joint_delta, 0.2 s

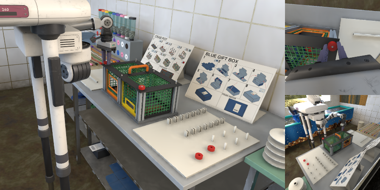R joints -107 101 72 121 71 99 145, 517 271 989, 0 0 -100, -30 95 0, 29. Torso joints 583. Base. Camera -86 -980 1405, 52 75 -41, 83 -55 6

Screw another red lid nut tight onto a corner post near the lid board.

R514478487498510530673515 B500500500
